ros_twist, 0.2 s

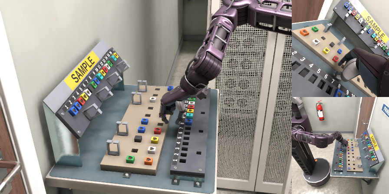R 519 -50 56, 0 0 -100, 100 3 0, 10, tips 13 23 104, 13 55 104, 6 37 61, -8 34 54, -18 33 49. Base. Camera 380 789 597, 22 -85 -47, -97 -23 -5

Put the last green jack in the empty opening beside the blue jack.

twist: {linear: {x: 0.116, y: 0.210, z: -0.003}, angular: {x: 0.00, y: 0.00, z: 0.00}}
gripper: {position: 0.016}
thumb: {thumb_x: 0.000, thumb_y: 0.000, thumb_z: 0.000}
index: {index_x: 0.000, index_y: 0.000, index_z: 0.000}
middle: {middle_x: 0.000, middle_y: 0.000, middle_z: 0.000}
ring: {ring_x: 0.000, ring_y: 0.000, ring_z: 0.000}
little: {little_x: 0.000, little_y: 0.000, little_z: 0.000}
cmd_vel: {linear: {x: 0.000, y: 0.000}, angular: {z: 0.00}}
